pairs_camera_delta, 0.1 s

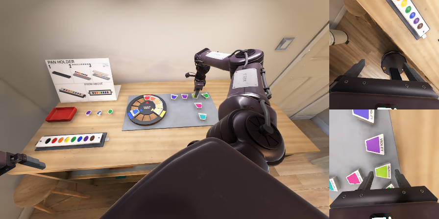R 237 -127 842, 0 64 77, 11 -76 63, 61. L -448 216 332, 0 64 77, 72 -53 44, 110. Base. Head -44 50. Camera 621, 0 -64 -77

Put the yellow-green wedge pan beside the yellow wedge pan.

R: position x=+0 y=+4 z=+2 rotation rx=+0.0 ry=+0.2 rz=+0.2 | L: position x=+0 y=+0 z=+0 rotation rx=+0.0 ry=+0.1 rz=-0.1 | base forward=+0 left=+0 turn_left=+0.0 | head pan=+0.1 tilt=+0.0
